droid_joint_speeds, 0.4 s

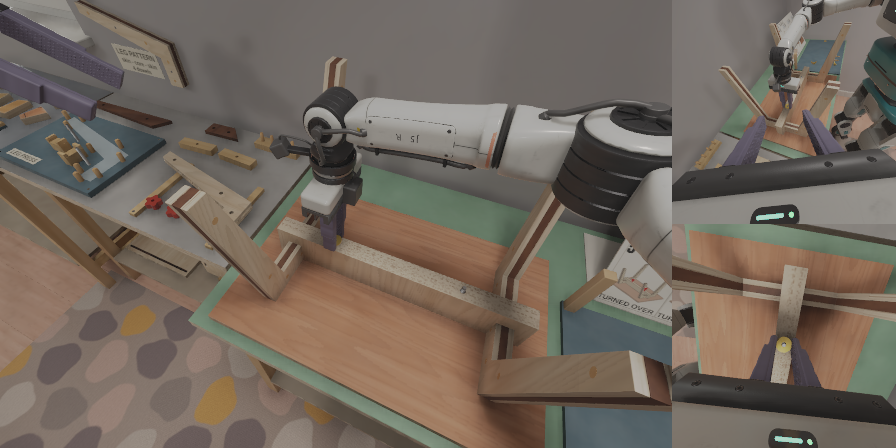R joints 85 5 -97 66 -92 81 -3, 517 4 114, 1 0 -100, 90 -43 1, 25. L joints 106 61 -95 65 -32 92 -77, 513 288 411, 3 -82 -57, -100 -3 0, 66. Torso joints 387. Base. Head 0 50. Camera 147 0 592, 65 0 -76, 0 -100 0

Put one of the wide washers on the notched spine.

[0.00, 0.01, 0.00, 0.02, -0.01, 0.00, 0.02, 0.63, 0.00, 0.01, 0.00, 0.01, 0.00, 0.00, 0.00, 0.49, 0.000, 0.000, 0.000, 0.000, 0.00, 0.00]
